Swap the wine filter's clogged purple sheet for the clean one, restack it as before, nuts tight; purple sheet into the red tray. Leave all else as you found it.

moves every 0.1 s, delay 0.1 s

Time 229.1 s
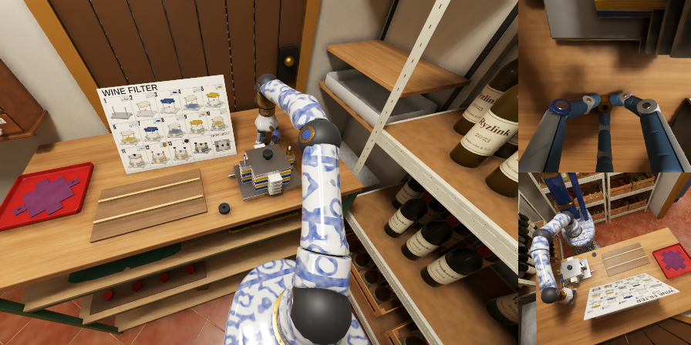C548 R505644419500600500402500520015t500485646i514508646m487507645e532577343

R499474500t500509496
R499460498
R498451496
R497447491
R494448485t500511495i485492492m514492492
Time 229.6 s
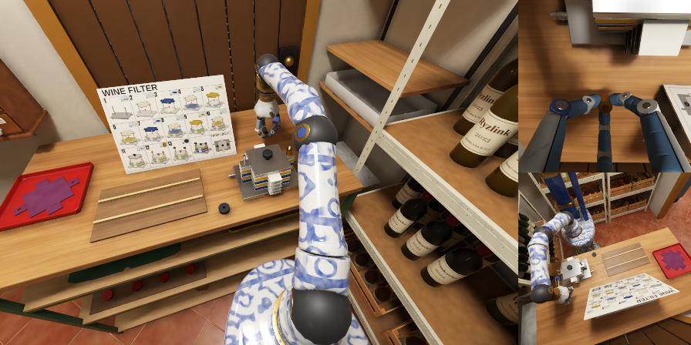C548 R504623418500600500402500520015t500485646i514508646m487507646e528573340

R492451476
R488457468
R485467460e513464471
R483477454e515463465
R482487449e513463461
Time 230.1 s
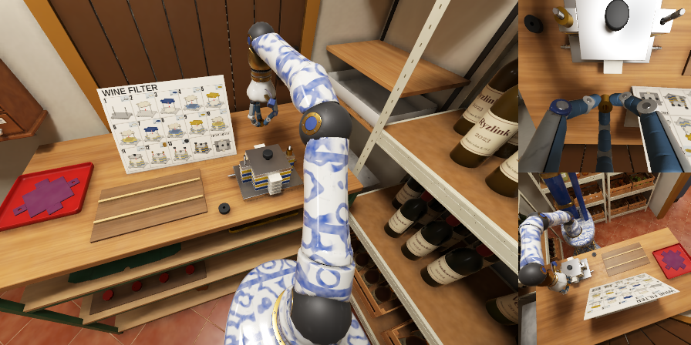C548 R497604400500600501402500519014t500485646i514508646m487507645e531556327

R481494447e509467459
R480499447
R481500448
R484500456
R488500467
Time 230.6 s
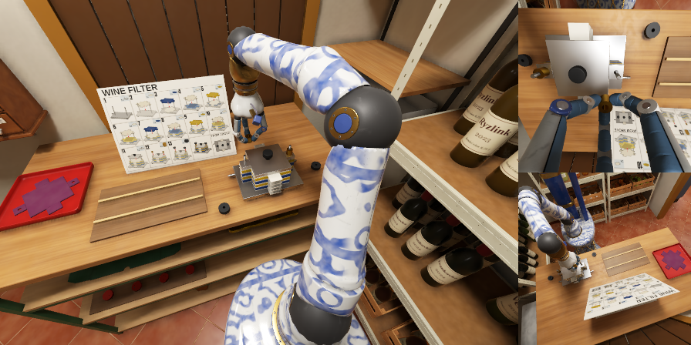C548 R488602374501600501402500519014t500485646i514508646m487507645e533541306

R493501481
Ri485491491m515493492
hold
hold
hold
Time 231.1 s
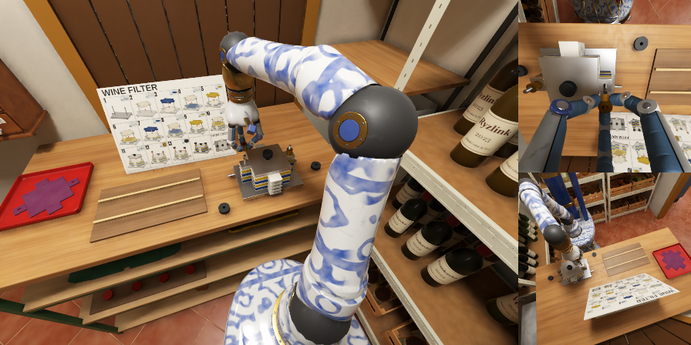C548 R486602369500600500402500519014t500485646i514508646m487507645e532539302

R499502501499500500500
R499504503498500499500
R499505503
R500505501
R500505499
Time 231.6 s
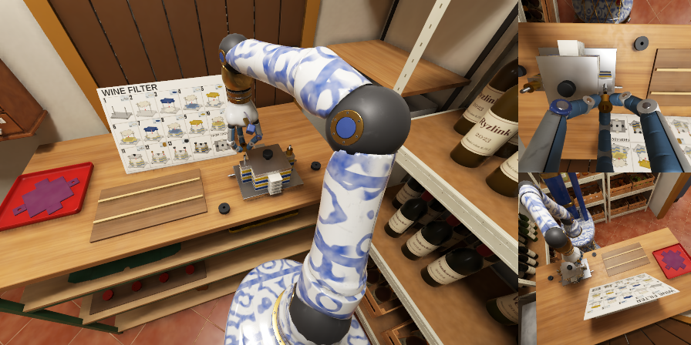C548 R486604370501600498402501519014t500485646i514508646m487507645e532540305

R500505500
R500505500
R500505500
R500505500
R500506500
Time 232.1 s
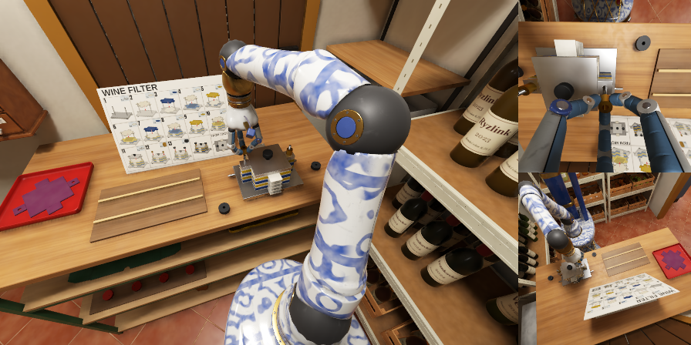C548 R486607370501600498402501519014t500485646i514508646m487507645e532540305

R500506500
R500505500
R500505500
R500505499
R500506500
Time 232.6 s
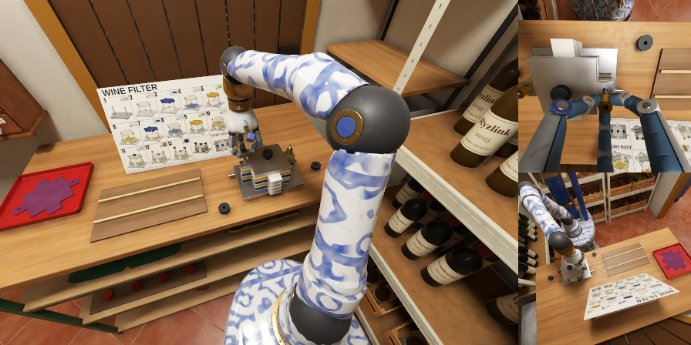C548 R486610370501600498402501519014t500485646i514508646m488507645e532540305

R500506500
R500505500
R500505500i484492491m514493493
R500505500
R500505500
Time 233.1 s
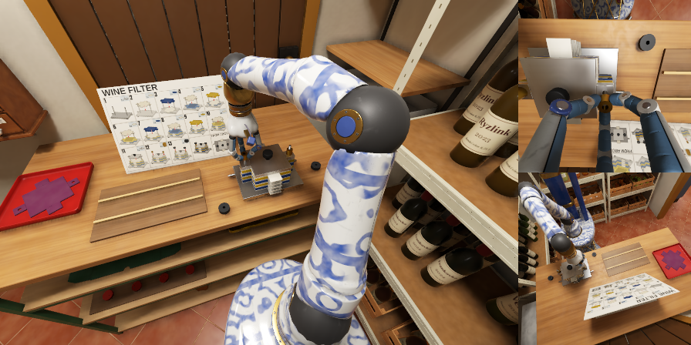C548 R486613370501600498402501519014t500485646i514508646m488507646e532541306

R500505500
R500506500
R500506500
R500505500
R500505500
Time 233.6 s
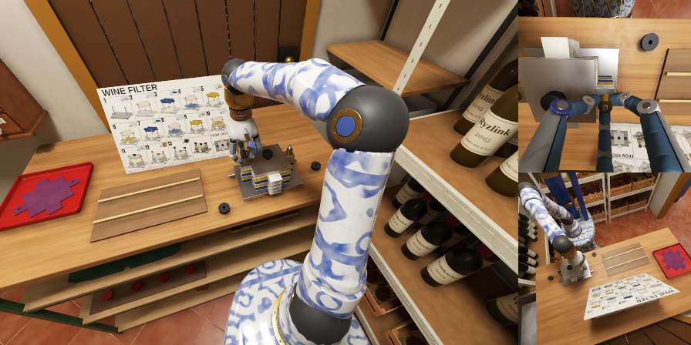C548 R486616370501600498402501519014t500485646i514508646m487507646e533541306

R500505500i485492492m513494493
R500505500t500505498i493496497m507497497
R500503500t500499500i500500501m500500501
R500502500i501500500m499500500
Rt500499500i501501500m499501500
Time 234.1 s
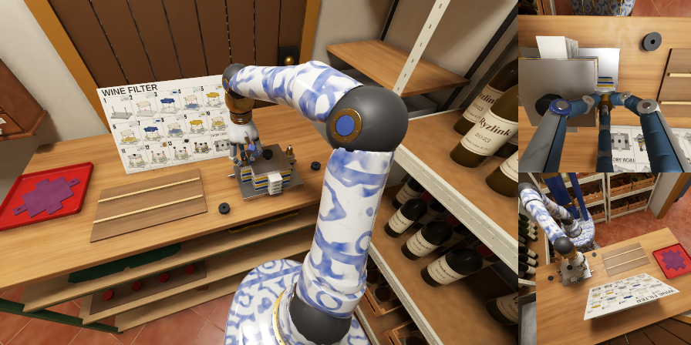C548 R486618370501600498402501519017t500483646i516508647m486508647e533541307

Rt500498499i501501499m498501499
Rt500497499i502502499m497502499
Rt500491500i508505500m492505500
hold
R500495500t500494501i505503501
R500483500
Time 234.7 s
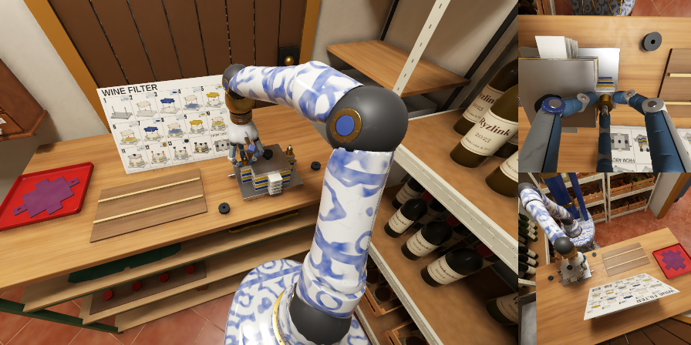C548 R486618370501600498402501519034t500475646i523513646m479512646e533541307

R499472498500498500500m498501500
R498465495500493500500
R493467487500484500500t500495500i503502500m496502500e500495489
R483478470500472501500t500491500i507504500m493504500e499491481
R475489457500463501500
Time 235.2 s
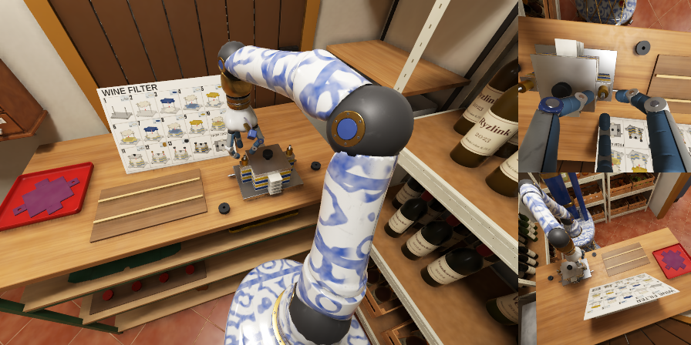C548 R484604366501600499400501503041t500471647i525514647m476514646e532538300

R472498451500460500500
R474509454500459500500
R479526462499459501500
R484541473499459501500
R491551484499459501500e511506520
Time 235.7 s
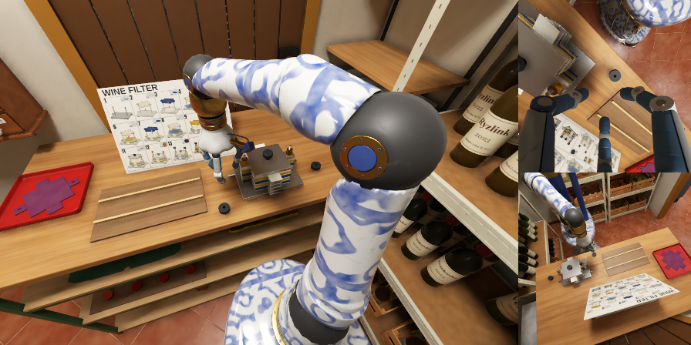C548 R471610344501600500423501436054t500465647i530517647m470517646e529534289

R495551491499462501500e515510530
R498543496500468501500e512512530
R499531499500478501500e508509522
R500515500500489501500
hold
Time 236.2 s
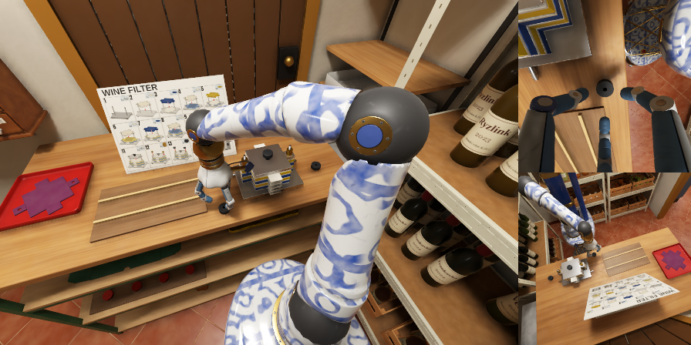C548 R469631340500600500468500405054t500465647i530517647m470517646e534539301

hold
R500500500
R500503500
R501510500
R501517500
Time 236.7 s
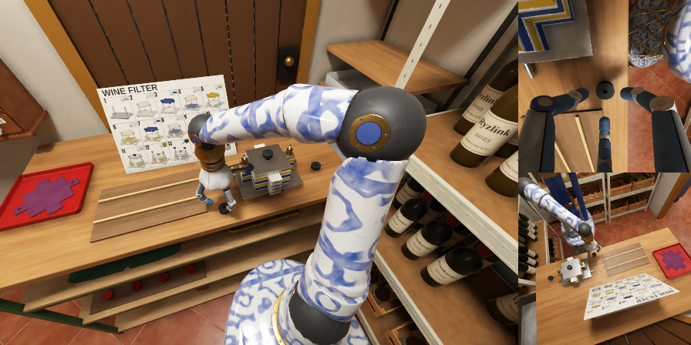C548 R469632340500600500469500405054t500465647i530517647m470517646e534539302

R501522500
R501521500t500504500i496498500m503498500
R501517500t500510500i491495500m508495500
R500511500t500512500i490494500m510494500
Rt500507498i491495497m509495497
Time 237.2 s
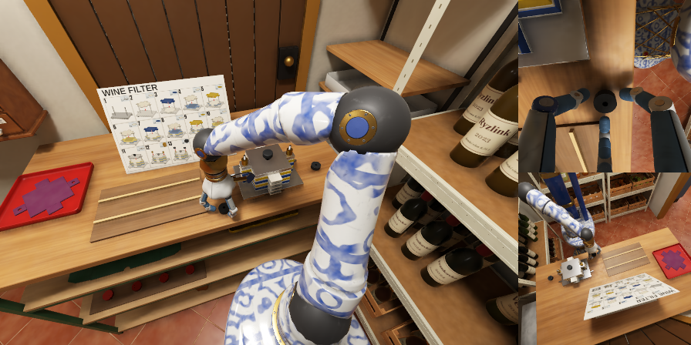C548 R470642340500600500469500405043t500471647i526515647m474515647e533541307

Rt500501500i499499500m501500500
Rt500501500i498499500m501500500
R500500500t500513496i485492494m514492495
R500495500t500525488i470483481m529483482
R500484500500499500500t500529483i465480473m535480474
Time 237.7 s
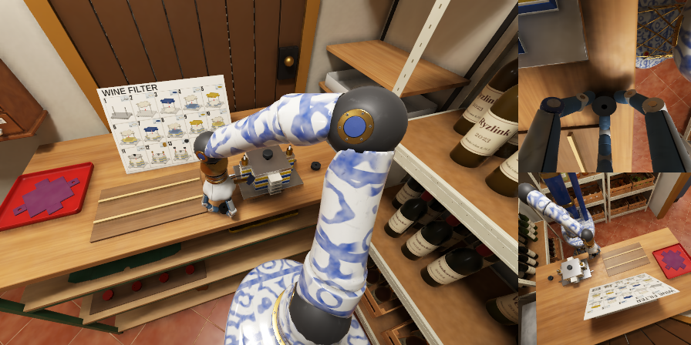C548 R470643340500600500469500405029t500477646i519511646m480512646e533541307

R500471500500496500500t500525487i471482479m529483480
R501459501500489500500t500520490i476484485m525485485
R501450502500483500500t500519491i478485486m523486486
R502446504500480500500t500518491i479486487m521486487e512498491
R504446507499479500500t500517492i480487488m520487488e513501498
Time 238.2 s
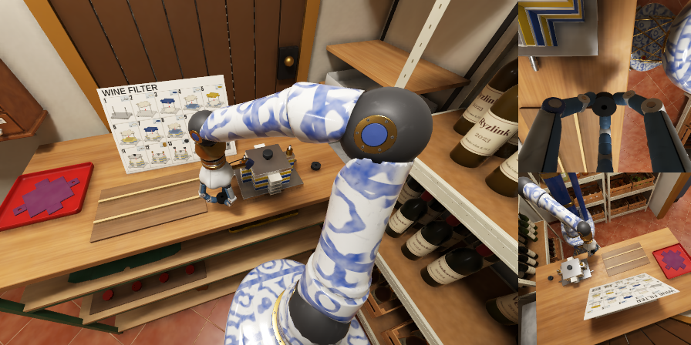C548 R470624341500600501486501401028t500478646i518511645m481512645e537538299

R507447512499478500500e511504505
R510452518499478499500t500516493i481487489m520488489
R517464529500479499500m519488489
R523479539500479500500
R527491546500479500500
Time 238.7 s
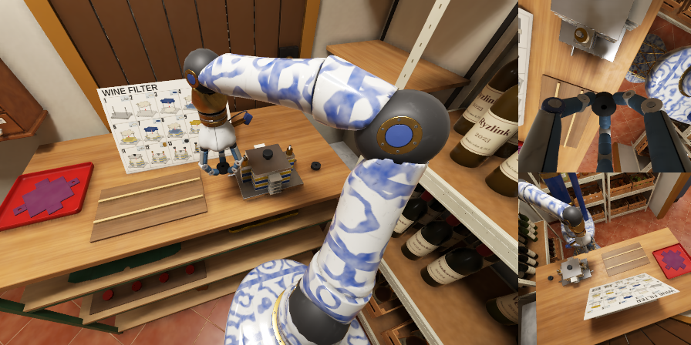C548 R476600351500600500524501403028t500477646i518511645m481511645e543542305

R525498545500480499500t500516493i482488490m518488490
R521501537500483499500i483488490
R515501526500488499500t500515493m517489490
R508500514m517489491
Ri483489491
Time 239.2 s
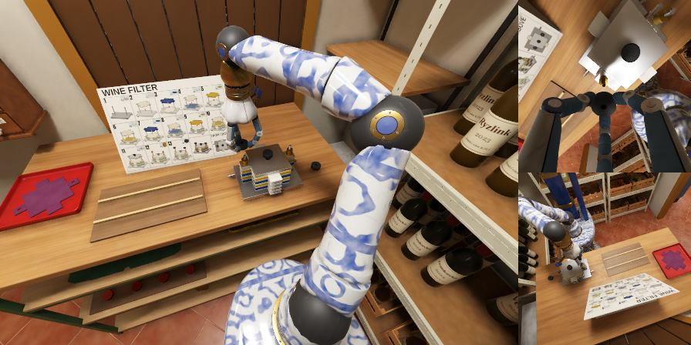C548 R486599369500600499551499414028t500477646i519511645m481511645e546549316

R500500500
hold
R500503500500499500500
R500510499500498500500
R501517499500497500500
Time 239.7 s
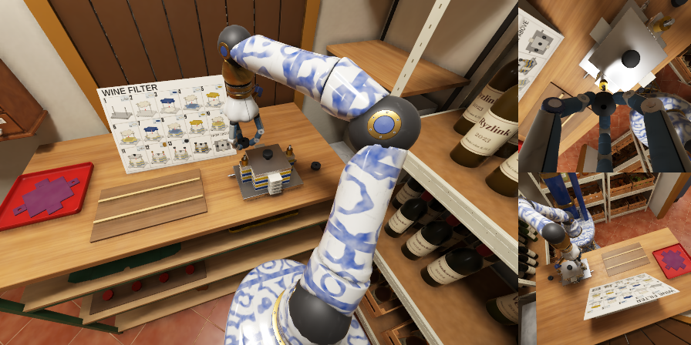C548 R486600370500600500551500414028t500477646i519511646m481511645e546550316

R501519499500496500500
R500515500500496501500
R500508500i484488491
hold
hold
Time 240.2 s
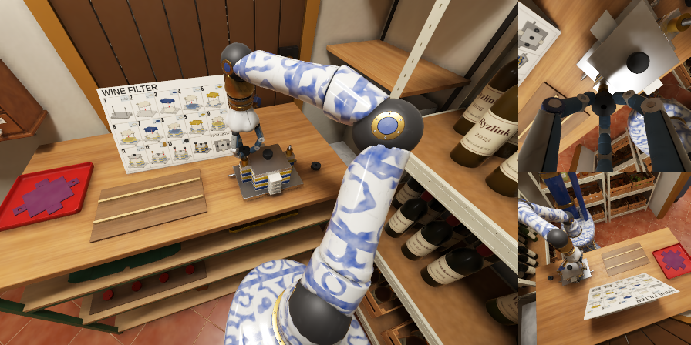C548 R486608369500600500556500417028t500477646i519510646m481511645e548551317

hold
R500501500
R500503500
R500504500
R500504500
R500504500
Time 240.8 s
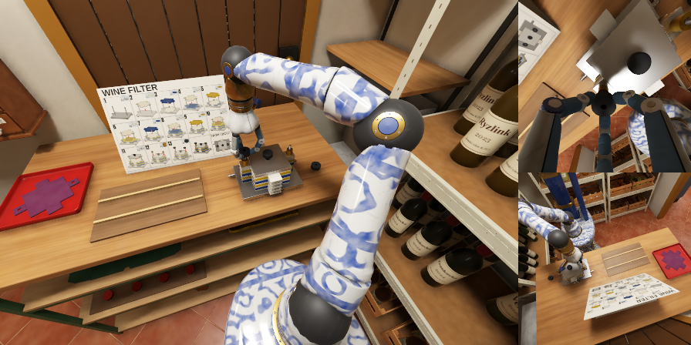C548 R486609369500600500556500417028t500477646i519510646m481511645e549551318

R500505500
R500505500
R500504500t500516493m516488491
R500502500
hold
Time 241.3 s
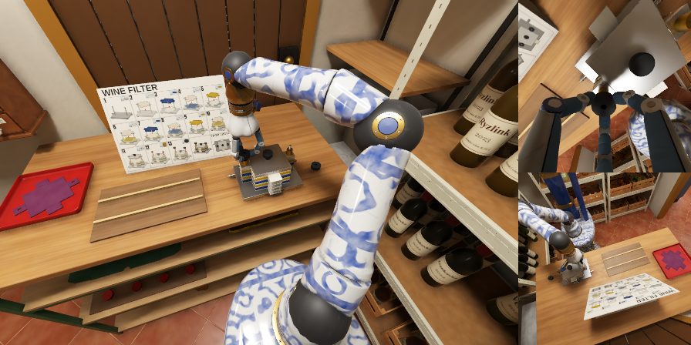C548 R486611369500600500556500417028t500477646i519510646m481511645e549552318

hold
R500500500500524500500
R500500500500548500500t500514494i486489492m514489492
R500500500501559499500t500513494i488490493m513490493
R501500501500560499500t500512495i488490494m512490494e484486486
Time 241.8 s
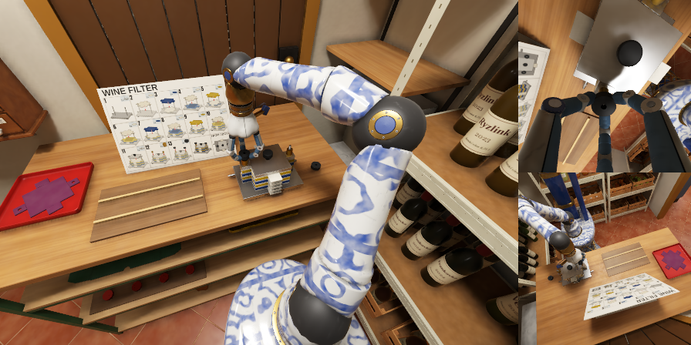C548 R486611369500600500505500400028t500477646i519510646m481511645e545547313

R501501501500560500500i489490494
R501501501500561500500m511490494
R501501501500561499500i489491494
R501501501500560499500
R501501501501560500500t500511495i490491494m510490494e487494491
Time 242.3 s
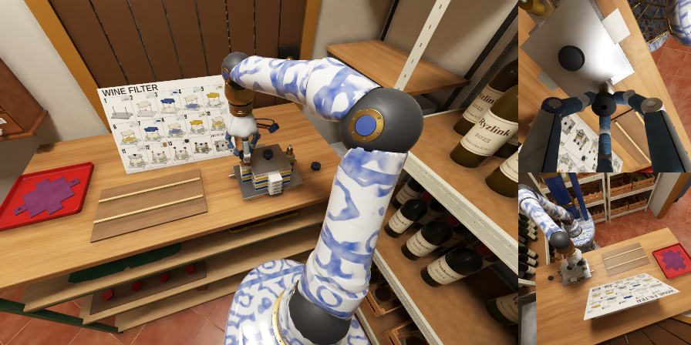C548 R486612370500600500414500448029t500477646i519511646m481512646e537541306

R501501500501560500500
R502501500500561500500i489491494
R501501500500561499500t500513495i487489493m512488493
R501500500500560499500t500514494i485488492m514487492
R501500499500560500500t500515493i484488491m515487491
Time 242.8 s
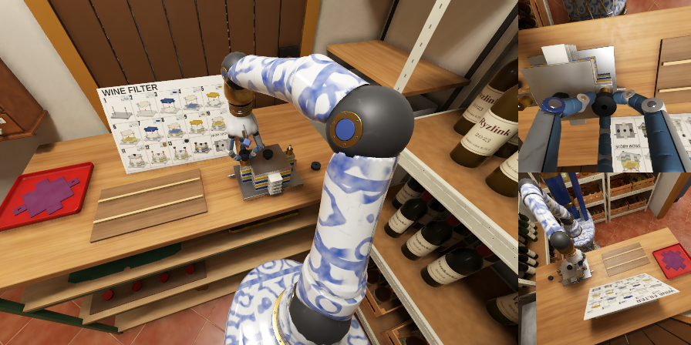C548 R486611370500600500414500551029t500477646i520510646m481512645e530539302

R501501499500560500500
R501501499500560500500t500514494i485489492m514487492
R501500499500560500500e495499498
R500500499500560500500
R500501499500560499500
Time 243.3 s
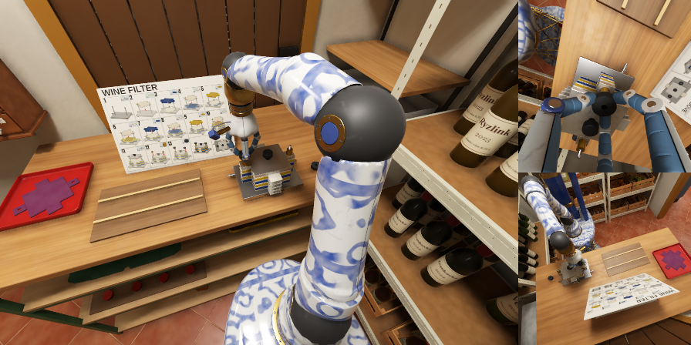C548 R486612370499600500504500600028t500477646i519510646m481512645e527538300

R500501499500560499500
R500500499500560500500
R499500499500560500500
R499501499500560500500
R499501500500560499500
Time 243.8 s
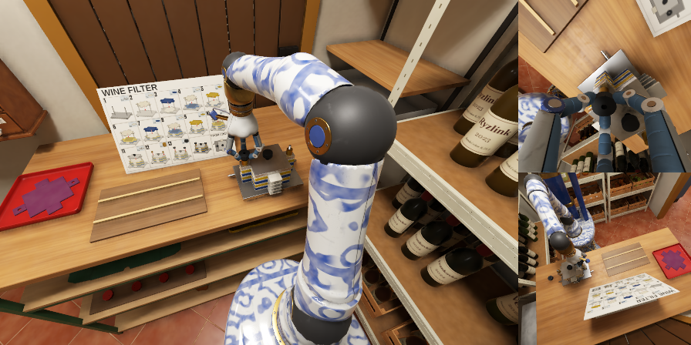C548 R486612370500600500590500543028t500477646i519510646m481511645e523537298

R499500500500560499500
R499501500500560499500i486489493m513487492
R499501500501560500500e498499499
R499500501501556500500
R499500501500536500500
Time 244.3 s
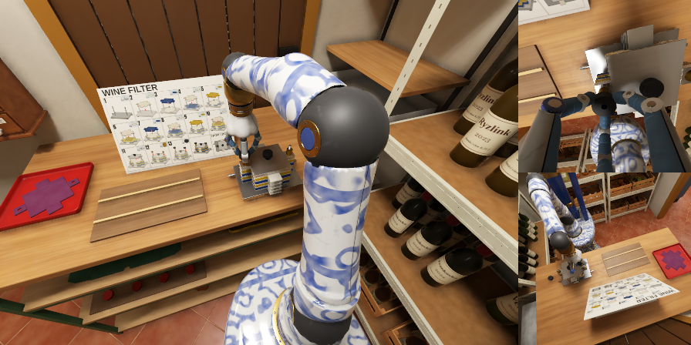C548 R486612370500600500582501443029t500477646i519510646m481511646e521537297

hold
R499501501500502500500t500513495i487490493m512487493
Rt500512495m511488493
Ri488490494
R500500500500500500500
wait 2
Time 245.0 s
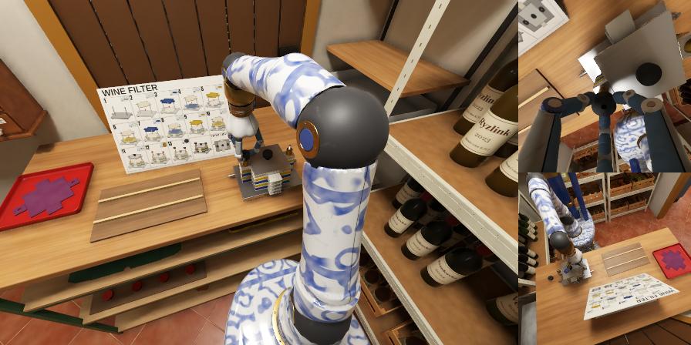C548 R486612370500600500573500432029t500477646i519510646m481511646e521537297

hold
R499500501500498500500t500510496i490492495m510491495
R499501501500492500500t500504498i496497498m504496498
R499501501500473500500t500499500i501500500m499500500
R499500501499453500500
R499500500499442500500t500498500i502500500m499501500
